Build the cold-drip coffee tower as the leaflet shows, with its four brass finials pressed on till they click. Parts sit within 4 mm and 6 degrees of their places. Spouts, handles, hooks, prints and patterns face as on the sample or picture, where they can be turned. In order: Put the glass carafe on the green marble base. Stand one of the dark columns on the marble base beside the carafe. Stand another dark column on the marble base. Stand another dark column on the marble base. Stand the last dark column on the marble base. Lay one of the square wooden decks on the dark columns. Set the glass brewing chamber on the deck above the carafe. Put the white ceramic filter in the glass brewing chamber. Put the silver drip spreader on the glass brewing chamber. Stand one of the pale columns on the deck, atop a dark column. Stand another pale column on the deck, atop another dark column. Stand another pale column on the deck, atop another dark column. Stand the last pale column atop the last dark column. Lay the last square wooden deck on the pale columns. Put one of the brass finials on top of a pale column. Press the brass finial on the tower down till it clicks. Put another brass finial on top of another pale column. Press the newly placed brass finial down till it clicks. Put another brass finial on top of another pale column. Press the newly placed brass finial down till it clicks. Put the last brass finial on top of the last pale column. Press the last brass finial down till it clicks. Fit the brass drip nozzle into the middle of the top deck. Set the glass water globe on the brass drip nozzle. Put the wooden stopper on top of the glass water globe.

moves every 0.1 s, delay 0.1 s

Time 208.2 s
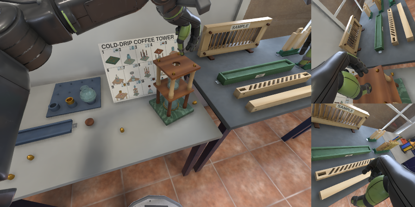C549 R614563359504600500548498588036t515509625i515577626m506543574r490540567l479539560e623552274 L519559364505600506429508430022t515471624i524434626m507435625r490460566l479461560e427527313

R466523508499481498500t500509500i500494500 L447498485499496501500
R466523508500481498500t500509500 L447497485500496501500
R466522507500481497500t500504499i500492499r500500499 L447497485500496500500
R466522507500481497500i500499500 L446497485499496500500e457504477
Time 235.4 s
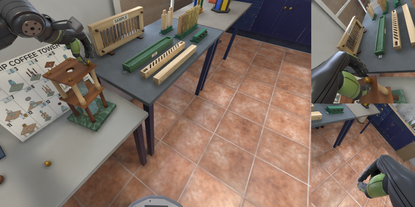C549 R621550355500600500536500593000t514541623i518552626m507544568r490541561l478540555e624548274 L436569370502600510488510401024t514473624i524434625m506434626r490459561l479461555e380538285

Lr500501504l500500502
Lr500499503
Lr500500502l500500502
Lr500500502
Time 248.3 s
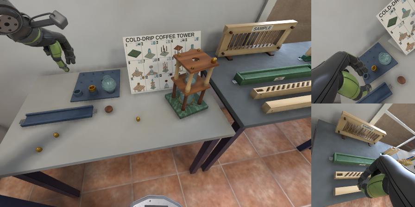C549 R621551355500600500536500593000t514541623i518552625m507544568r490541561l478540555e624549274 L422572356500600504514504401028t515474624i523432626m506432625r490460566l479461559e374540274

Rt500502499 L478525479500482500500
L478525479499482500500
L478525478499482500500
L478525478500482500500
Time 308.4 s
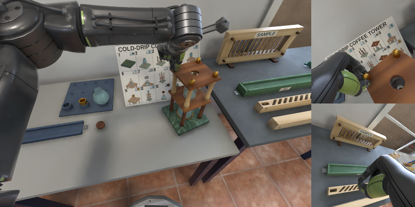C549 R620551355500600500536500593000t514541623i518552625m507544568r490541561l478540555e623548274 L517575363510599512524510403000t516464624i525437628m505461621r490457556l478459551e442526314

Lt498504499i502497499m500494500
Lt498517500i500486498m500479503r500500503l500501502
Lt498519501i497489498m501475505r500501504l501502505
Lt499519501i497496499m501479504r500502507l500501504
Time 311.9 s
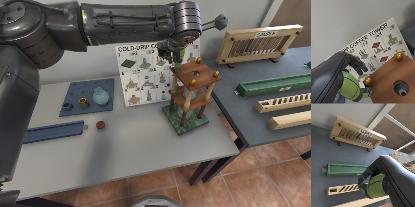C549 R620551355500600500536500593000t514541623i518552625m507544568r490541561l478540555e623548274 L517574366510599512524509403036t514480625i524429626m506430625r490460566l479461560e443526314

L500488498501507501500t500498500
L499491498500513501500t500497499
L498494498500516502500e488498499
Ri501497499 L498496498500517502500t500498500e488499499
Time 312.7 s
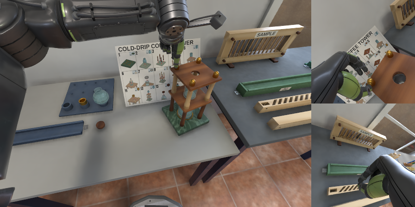C549 R620551355500600500536500593000t514541623i518552626m507544568r490541561l478540555e623548273 L517569365509599509486511402032t515477625i524429626m506430625r490460566l479461560e434526313

L500496499500517502500
L500497499500517502500
L501497498500517502500
L501497498500517502500e495503500
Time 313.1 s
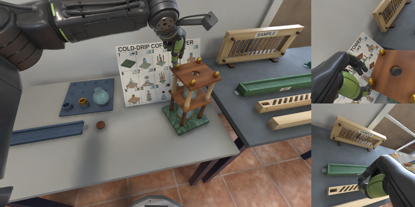C549 R620551355500600500536500593000t514541623i518552626m507544568r490541561l478540555e623548273 L518568365507600507461509408032t515477625i524429626m506430625r490460566l479461560e430528314

L501497499501517502500
L501498498501517502500
L502499497500516502500
L502499498500514501500
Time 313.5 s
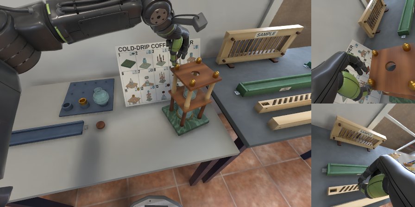C549 R620551355500600500536500593000t514541623i518552626m507544568r490541561l478540555e623548273 L519568364505600506439508421032t515477625i524429626m506430625r490460566l479461560e429530314

L501499499500509500500
hold
L499499499
L499499498500500500500
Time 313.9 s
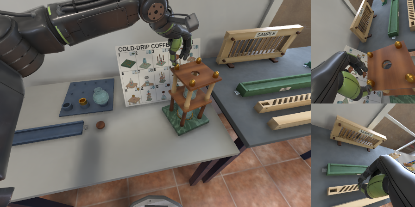C549 R620551355500600500536500593000t514541623i518552626m507544568r490541561l478540555e623548273 L519568364506600505431508428032t515477625i524429626m506430625r490460566l479461560e429532314

Lt500494500i500506500m500505500
hold
Lt500495500i500507500m500505500
Lt500495500i500507500m500505500
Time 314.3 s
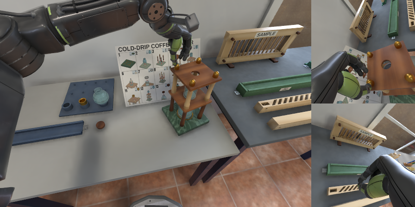C549 R620551355500600500536500593000t514541623i518552626m507544568r490541561l478540555e623548273 L519568364505600505431507428022t515472625i524435626m506434625r490460566l479461560e429532314

Lt500495500i500507500m500505500
Lt500495500i500507500m500505500
Lt500495500i500507500m500505500
Lt500495500i500507499m500505500
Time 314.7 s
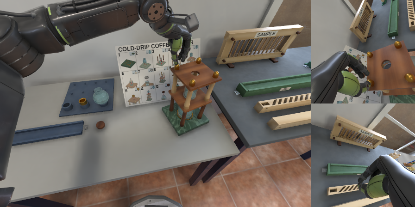C549 R620551355500600500536500593000t514541623i518552626m507544568r490541561l478540555e623548273 L519568364505600505431507428009t515466625i524443626m506440625r490460566l479461560e429532314

Lt500495500i499506499m500505500
Lt499495500m500505500
Lt499495500m500505500
Lt500494498i499503499m500503499l500500499
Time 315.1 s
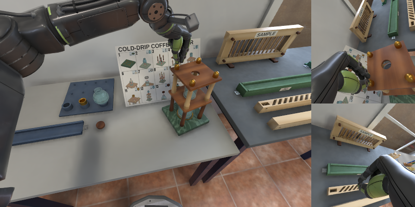C549 R620551355500600500536500593000t514541623i518552626m507544568r490541561l478540555e623548273 L519568364505600505431507428000t515461625i524449625m506446625r490460566l479461560e429532314

Lt502481492i498509496m499508495r500499498l500500498
Lt503476489i497512495m499510494r500500497l501500497
Lt502486494i498507497m500505497r500500497l501499497
Lt501497499i499502499m501501500r500500497l501499497
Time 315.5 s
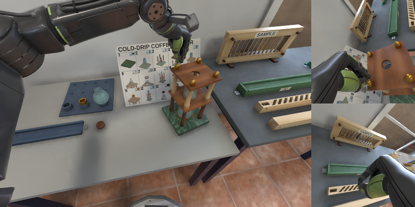C549 R620551355500600500536500593000t514541623i518552626m507544568r490541561l478540555e623548273 L519568364505600505431507428000t515456623i524450625m506449624r490460563l479461556e429532314

L498500499t501499500i499501500m500499501r500500497
L497501499r500500497l500500498
L497503499t500498499r500499498l500499498
L497504499i500502499l500499499
L498506498
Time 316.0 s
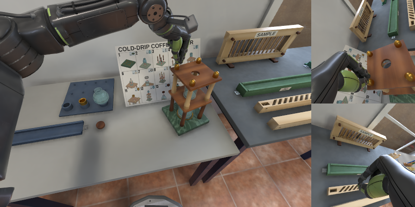C549 R620551355500600500536500593000t514541623i518552626m507544568r490541561l478540555e623548273 L519569364505600505431507428000t515458624i524449626m506448625r490459560l479460554e428533315

L498507498m500501499r500499501l500500501
L498510498t501494498i499505498m500503498r500500501
L498513498m500503499r500500502l500501502
hold
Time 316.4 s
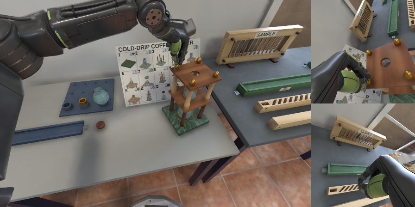C549 R620551355500600500536500593000t514541623i518552626m507544568r490541561l478540555e623549274 L519570364506600506431509428000t515457623i525450625m506448624r490459561l479459555e427533315

hold
hold
hold
L499516498
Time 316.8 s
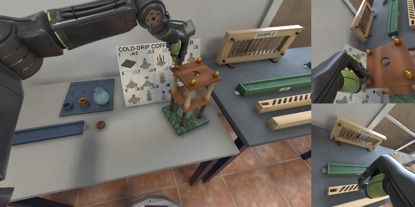C549 R621551356500600500536500593000t514541623i518552626m507544568r490541561l478540555e623549274 L519570365506600506431509428000t515457623i525450625m506448625r490459562l478460556e427533315

L499519498
L498522498e499505501
L498524498498500502500
L498525498
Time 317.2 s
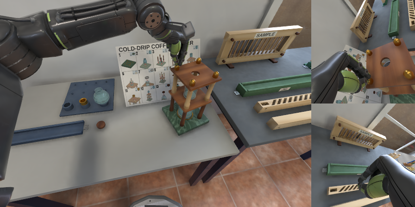C549 R621551356500600500536500593000t514541623i518552626m507544568r490541561l478540555e624549275 L519571365507599508431510428000t515456623i525450625m506447625r490459562l478460556e427533316

hold
hold
L499518500
L500512500
L500505501
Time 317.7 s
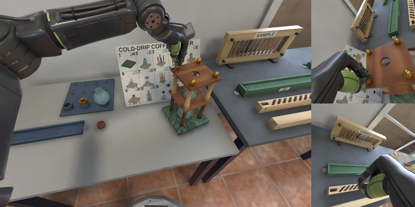C549 R621551356500600500536500593000t514541623i518552626m507544568r490541561l478540555e623549274 L519571365506600507431509428000t515456623i525450625m506447625r490459562l478460556e428533315

L500499501
L500496500
L500494498i498504499r500500501l501500501
L499494498t501493498i498503499
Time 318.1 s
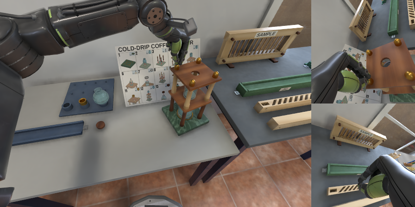C549 R620551355500600499536501593000t514541623i518552626m507544568r490541561l478540555e623548273 L519570364505600505431507428000t515457623i525451625m506449625r490459562l478460556e428532314

Lt501492497i498504498m500503498
Lt501491497m500504498r499500500
Lt502490497i498505498r499500499l500500499
Lr500500499
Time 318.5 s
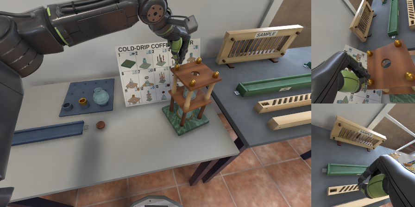C549 R620551355500600500536500593000t514541623i518552626m507544568r490541561l478540555e623549273 L519569364505600505431507428000t515456624i524450625m506449625r490459562l479460556e428532314

L499498499t501497498i499500499m500499499r500500501l500500501
Lt500509500i501489501m500490500r500500502
L498497498499500501500t500518501i502484501m500485501r500501503l500501503
L498498497497500502500t500518501i500485500m500486501r500500502l500500502
Lt500511501r500500502
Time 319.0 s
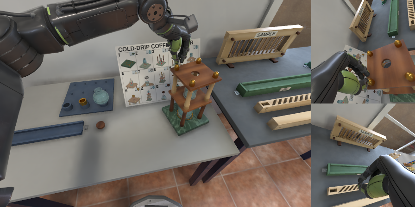C549 R620551355500600500536500593000t514541623i518552626m507544568r490541561l478540555e623549273 L518568364504600504431506428016t515467624i525437626m506437625r490460565l479461558e429531314

Lr500500501l500500501
L498499499
L498500499
L499506499
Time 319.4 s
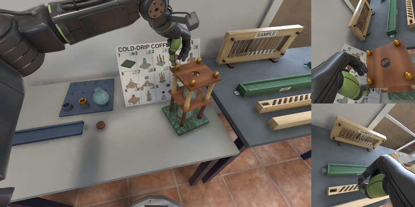C549 R620551355500600500536500593000t514541623i518552626m507544568r490541561l478540555e623549273 L518568364503600502431504428028t515475625i524432625m506432625r490460566l478461560e429531314

L499512499
Ri500498499 L499514499
L499511499
L499506499
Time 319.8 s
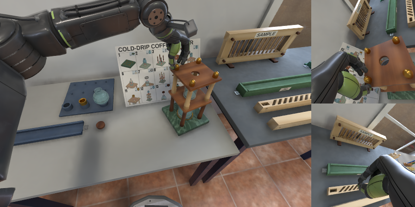C549 R620551355500600500536500593000t514541623i518552625m507544568r490541561l478540555e623549273 L519573364503600502431504428028t515475625i524432625m506432625r490460566l478461560e429534315

hold
hold
L498500498t500493500i500506500m500506500
Li500511500m500511500
Lt500494500i500505500m500505500
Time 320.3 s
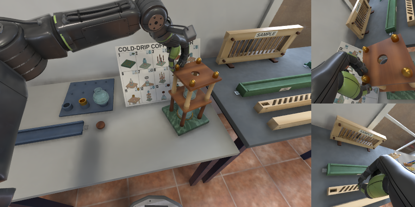C549 R620551355500600500536500593000t514541623i518552625m507544568r490541561l478540555e623549273 L518575363503600503431504428021t515471625i524435626m506435625r490460566l478461560e428535315

Lt500495500i500505500m500505500
Lt500495498i499502499m500502499
Lt501489496i499506498m500506497r500500498l501500498
Lt502482493i498509496m499509495r500500497
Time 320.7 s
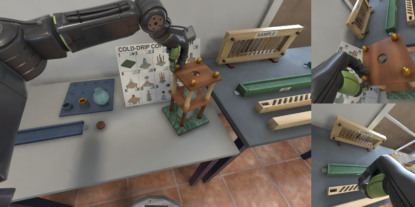C549 R620551355500600500536500593000t514541623i518552625m507544568r490541561l478540555e623549273 L518575363503600502431504428013t515468625i524440625m506440626r490460566l478461560e428535315

Ri501497499 Lt502481493r500500497l501499497
Lt502480493i498509497m500509496r500500497
Ri500497499 Lt502483494i499508498m500508497r500500497l501500498
Lt502485495i499507498m500507497r500500497l500500498
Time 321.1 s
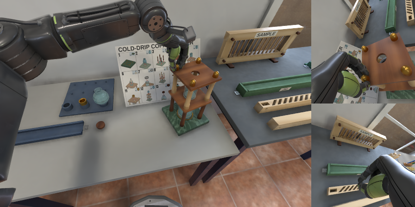C549 R620551355500600500536500593000t514541623i518552625m507544568r490541561l478540555e623549273 L518575363503600502431504428011t515467624i523441625m506440625r490460562l479460556e429535315

Lt502487496i499506498m500506498r500500497l500500498
L499496499l500500498
L499495499r500499497l500499498
Ll500499498
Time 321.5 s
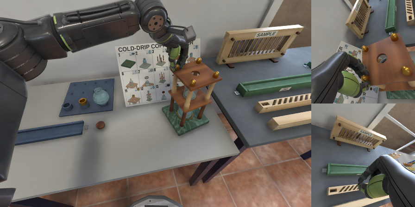C549 R620551355500600500536500593000t514541623i518552625m507544568r490541561l478540555e623549273 L518575363503600502431504428011t515467624i524441625m506440625r490460559l479460554e429534315

hold
Lt502485495m499507497r500499499l500499498
Lt502483494i498507497
Lt502481493i498509497m500509496r499499499
L499500499m500509496r499499499
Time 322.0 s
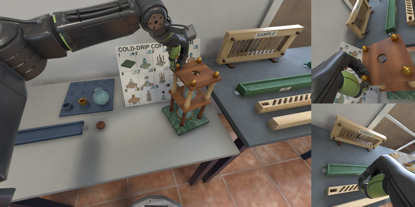C549 R620551355500600500536500593000t514541623i518552625m507544568r490541561l478540555e623549273 L518574363503600502431504428011t515467624i524441625m506441625r490458556l478458551e429534315

L499502499
hold
Lt502487496i499506498m500506497r500499500
hold
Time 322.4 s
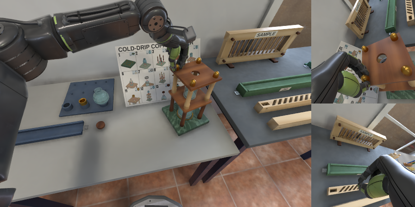C549 R620551355500600500536500593000t514541623i518552625m507544568r490541561l478540555e623549273 L518575363503600502431504428011t515467624i524441625m506441625r490457556l478458551e429535315

hold
L499498499t501493498i499503499m500503499
Lt499500500i499500500m499500500r500501500
L499497499t500502500i500498500m500498500
Lt500504500i500496500m500496500
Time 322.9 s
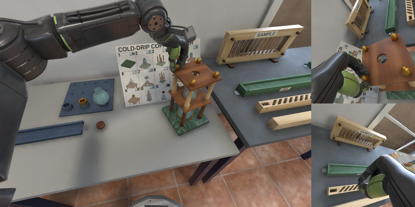C549 R620551355500600500536500593000t514541623i518552625m507544568r490541561l478540555e623549273 L518575364503600502431504428014t514468624i524440625m506439625r490458556l478458551e429535315

Lt500510500i500489500m500489500r500501502l500501501
L498497498t500515500i500484500m500484500l501502505
L498490498t500511500m500488500r500501506l500501504
L498483499i500494500r500501504l501502504e503489498
